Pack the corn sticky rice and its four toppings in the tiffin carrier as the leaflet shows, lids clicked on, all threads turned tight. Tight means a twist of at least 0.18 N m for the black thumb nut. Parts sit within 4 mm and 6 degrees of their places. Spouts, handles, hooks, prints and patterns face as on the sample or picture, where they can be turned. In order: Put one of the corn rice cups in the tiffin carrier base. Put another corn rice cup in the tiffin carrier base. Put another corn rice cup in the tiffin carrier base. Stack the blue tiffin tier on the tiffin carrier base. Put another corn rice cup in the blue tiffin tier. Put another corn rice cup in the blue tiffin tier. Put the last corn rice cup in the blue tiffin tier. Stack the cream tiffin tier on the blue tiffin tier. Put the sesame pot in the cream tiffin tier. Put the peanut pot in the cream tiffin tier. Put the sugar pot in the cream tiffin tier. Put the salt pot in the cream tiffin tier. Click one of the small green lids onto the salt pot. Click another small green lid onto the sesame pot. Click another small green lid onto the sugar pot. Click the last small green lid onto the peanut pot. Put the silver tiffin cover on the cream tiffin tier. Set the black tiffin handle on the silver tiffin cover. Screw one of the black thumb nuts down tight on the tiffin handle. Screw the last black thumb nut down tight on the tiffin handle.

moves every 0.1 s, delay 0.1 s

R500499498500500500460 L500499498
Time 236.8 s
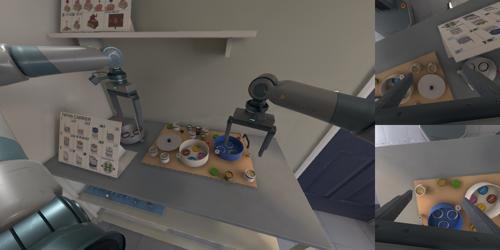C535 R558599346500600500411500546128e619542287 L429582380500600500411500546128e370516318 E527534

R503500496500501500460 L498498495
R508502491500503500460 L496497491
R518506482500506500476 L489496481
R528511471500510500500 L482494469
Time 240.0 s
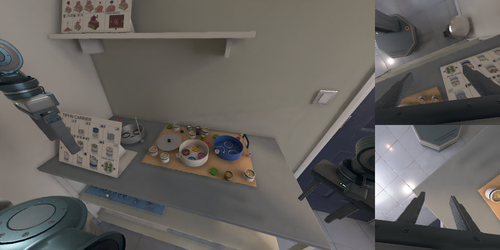C535 R609621296500600500456500590064e658556230 L395574327501600501411500546128e346523260 E527534

R545519454500515500500 L496498491
R536515463500513499500 L498499496
R526510473500509499500
R514505485500505499500
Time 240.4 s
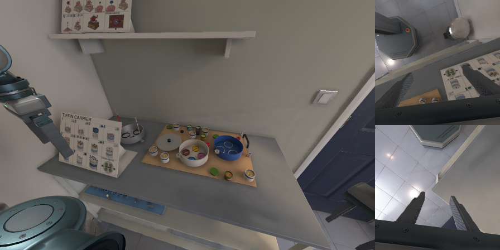C535 R623628282500600500471500596064e661560207 L393574324500600500411500546128e346523255 E527534

R506502493
hold
hold
hold
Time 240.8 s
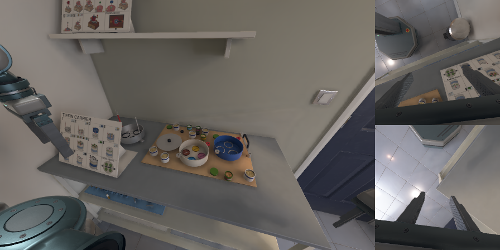C535 R626629279500600500474500597064e662560202 L393574324500600500411500546128e346523255 E527534

hold
hold
L500499498
R500499498 L499498498
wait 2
L500499498
hold
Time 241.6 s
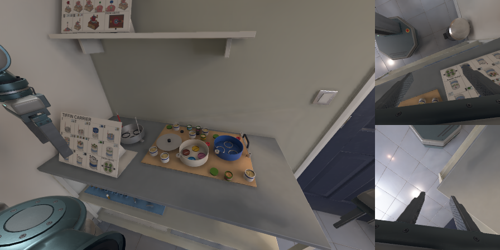C535 R626629279500600500474500597064e662560202 L393574324500600500411500546128e346523254 E527534

hold
B500501501
B501503507
B504507516
B506512526
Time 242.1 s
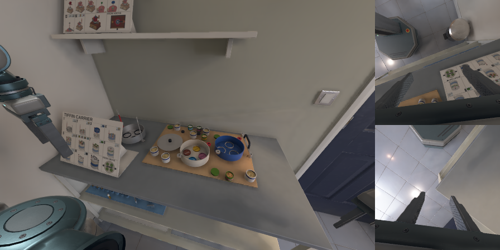C535 R626629279500600500474500597064e661560201 L393573323500600500411500546128e346523255 E527534

B507516535
B509520545
B511524553
R498498499 B512528560
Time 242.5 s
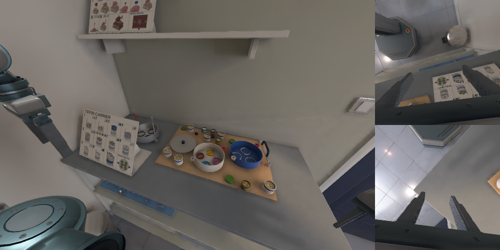C535 R626629279500600500474500597064e662560197 L393574324500600500411500546128e348523257 E527534

B512531566
B513533573
B514535577
B515537580
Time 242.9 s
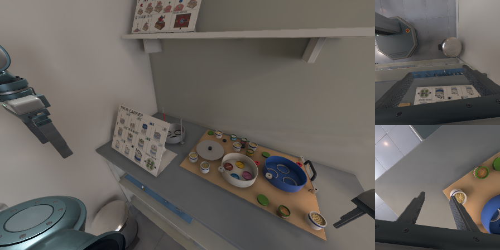C535 R625629279500600500474500597064e662560195 L393574323500600500411500546128e348523257 E527534

B515538582
B515538584
B515538584
B515538582
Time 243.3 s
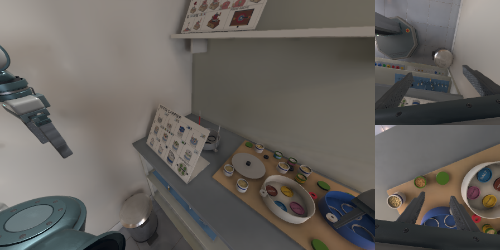C535 R625629279500600500474500597064e662560194 L393574323500600500411500546128e349523257 E527534

B515537580
B514535576
B513532572
B512529565
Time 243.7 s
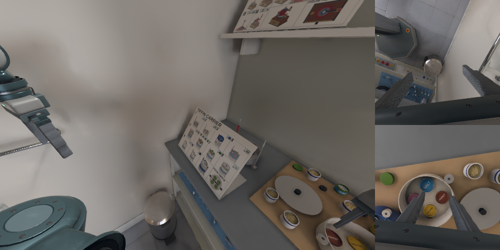C535 R626629279500600500474500597064e662560195 L393574323500600500411500546128e349523256 E527534

B512526559
B510523551
B509520543
B507515534
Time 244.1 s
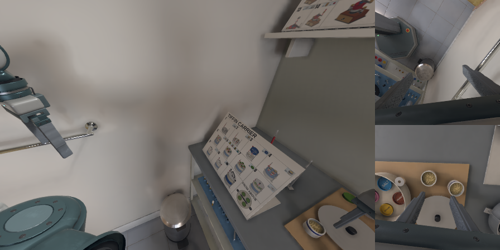C535 R626628279500600500474500597064e662560198 L393574323500600500411500546128e348523255 E527534

B505511524
B503506514
hold
hold
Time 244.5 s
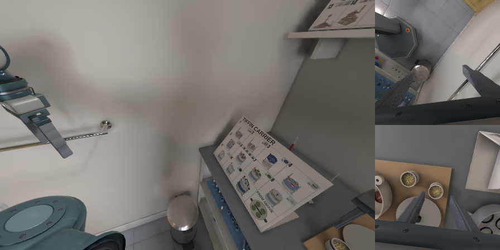C535 R626628278501600500474500597064e662560201 L393574323500600500411500546128e347523254 E527534

hold
hold
hold
hold
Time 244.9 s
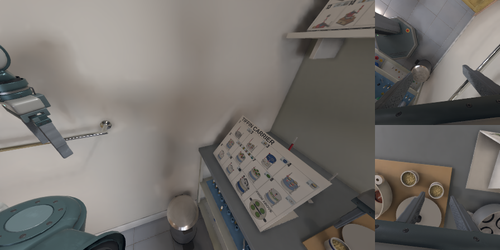C535 R626629279500600500474500597064e661560202 L393574323500600500411500546128e346523254 E527534

E490501
E468503
E436506
E403510
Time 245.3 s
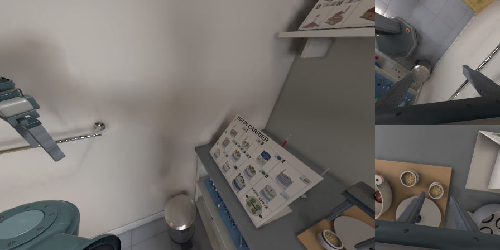C535 R622628287500600500468500595064e663560213 L387574316500600500408500540128e345523244 E523535

E375513
E356514
E347515
E350515
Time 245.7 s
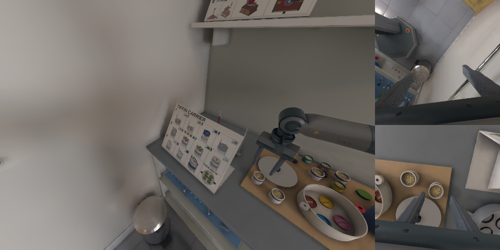C538 R576627341500600500425500566064e649559296 L357572249500600500401500489128e357522166 E494537

E363514
E388511
E421508
hold
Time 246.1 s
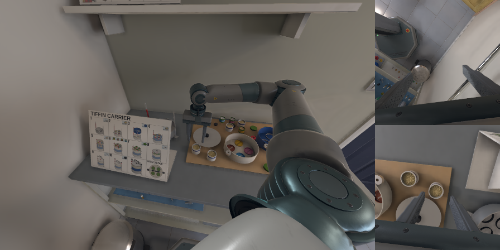C541 R504626365500600500401500516064e589558366 L368571171500600500422500438128e411521100 E462541

hold
hold
hold
hold
hold
